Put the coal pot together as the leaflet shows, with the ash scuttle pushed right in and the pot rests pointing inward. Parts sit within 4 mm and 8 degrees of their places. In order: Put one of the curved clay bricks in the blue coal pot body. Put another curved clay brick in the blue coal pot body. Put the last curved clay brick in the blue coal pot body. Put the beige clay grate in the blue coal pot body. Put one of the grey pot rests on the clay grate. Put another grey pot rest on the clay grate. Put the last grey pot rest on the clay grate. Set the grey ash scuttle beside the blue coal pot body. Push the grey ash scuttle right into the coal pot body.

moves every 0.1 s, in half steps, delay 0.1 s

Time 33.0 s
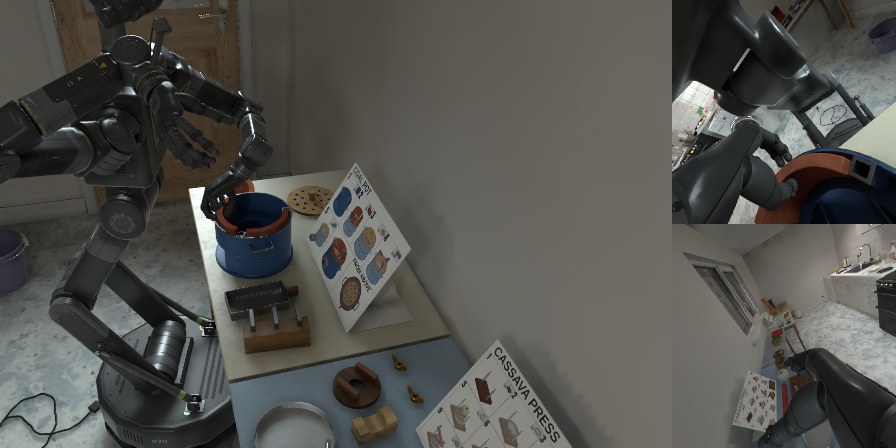C537 R455632483589546491489502401096t515488623i521606624m504606625r487607622l472604602e357637470 L428760599498598480596507527024t514474623i523435625m507436625r490458556l478458551e438721686

Li501500500m500499500r500501506l500501504
Ll500500502
Ll501500502
Lr500500502l501500502
L502496502t500503500i500497500m500497500r500500502
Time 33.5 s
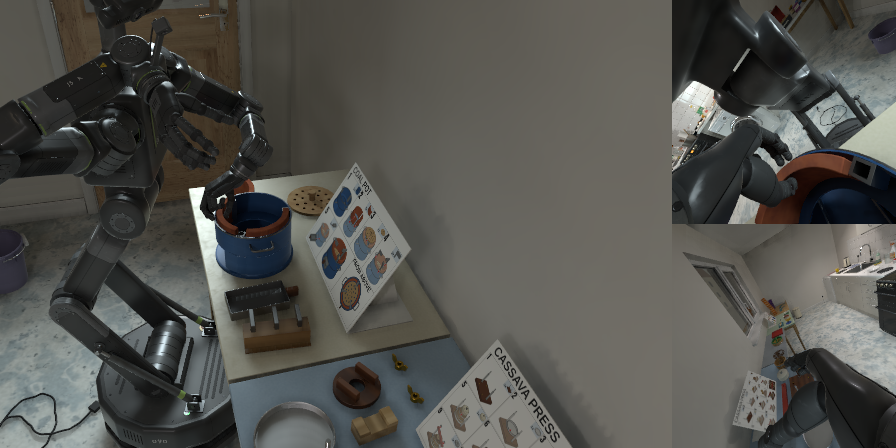C537 R455632483589546491489502401096t515488623i521606624m504606625r487607622l472604602e357637470 L428760599498598480596507527023t515472625i524434625m507434625r490459563l478460556e438721686

L502478504t500506500i500494500m500494500r500500502l500500502
L502458506r500500502
L504446520498498500500
L505452540496494500500r500501501l501500501
L510476572494490496500
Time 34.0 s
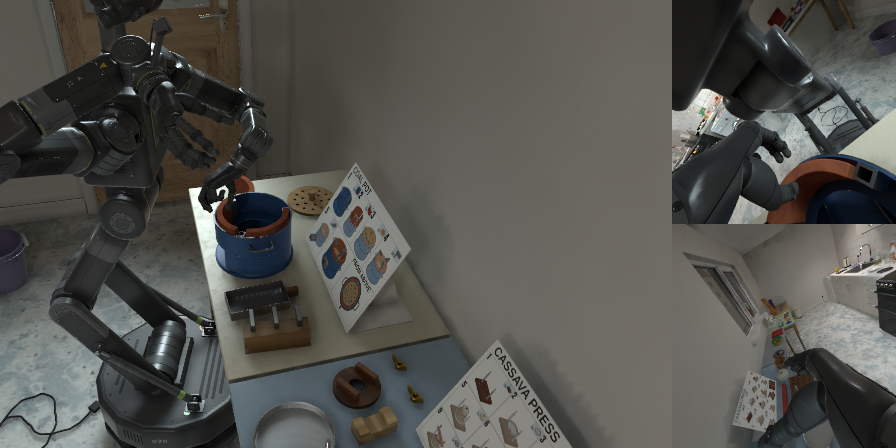C537 R455632483589546491489502401096t515488623i521606624m504606625r487607622l472604602e357637470 L429752602499598479596507528035t514478624i524428625m507428625r490459566l478461559e439717689

L514504600492488494500
L515522614490486494500
L515524618490486494500
L515524618490484492500
L517524616490486492500e404432590
